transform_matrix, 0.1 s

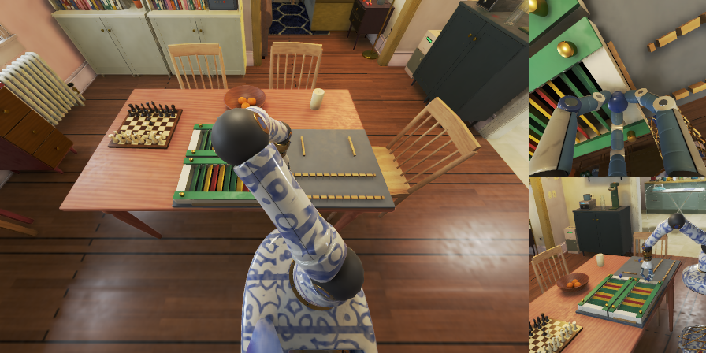R 467 100 84, 1 0 -100, -86 -51 0, 23, tips 0 -19 146, 17 10 146, -18 9 146. Base. Head 0 57. Camera 10 151 783, 54 0 -84, 0 -100 0
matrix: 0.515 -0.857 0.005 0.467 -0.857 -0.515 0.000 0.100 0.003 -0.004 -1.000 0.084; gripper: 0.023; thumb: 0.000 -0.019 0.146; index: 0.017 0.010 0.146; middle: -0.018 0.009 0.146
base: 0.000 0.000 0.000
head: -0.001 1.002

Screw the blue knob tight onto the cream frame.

matrix: 0.125 -0.992 0.002 0.467 -0.992 -0.125 -0.007 0.099 0.007 -0.001 -1.000 0.083; gripper: 0.008; thumb: 0.000 0.000 0.137; index: -0.005 -0.002 0.132; middle: 0.003 -0.005 0.132
head: -0.001 1.000
